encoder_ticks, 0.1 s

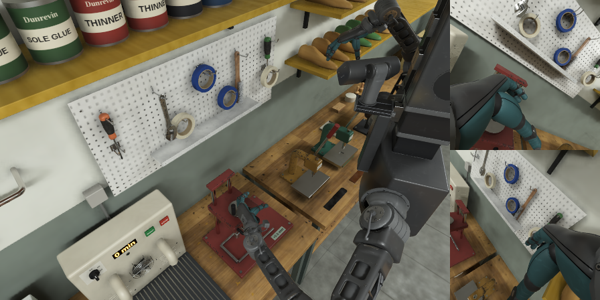R joints 47 117 15 113 -55 100 -152, 256 -381 815, 0 0 -100, 100 0 0, 96, tips 15 -12 123, 21 106 124, 4 106 125, -13 107 122. L joints 45 75 -71 118 -6 19 144, 455 137 414, -16 -94 -30, -97 20 -10, 77, tips 15 0 125, 23 -91 126, 6 -94 125, -10 -40 66. Torso joints 617. Base. Camera 255 823 1366, 31 -66 -68, -92 -38 -5
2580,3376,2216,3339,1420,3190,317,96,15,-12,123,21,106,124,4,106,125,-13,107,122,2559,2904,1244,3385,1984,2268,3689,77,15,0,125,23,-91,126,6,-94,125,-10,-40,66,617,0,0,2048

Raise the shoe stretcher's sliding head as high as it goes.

2580,3376,2216,3339,1420,3190,317,96,15,-12,123,21,106,124,4,106,125,-13,107,122,2394,2934,1379,3433,2099,2210,3456,64,15,-3,124,23,-81,126,6,-82,125,-10,-40,66,617,0,0,2048
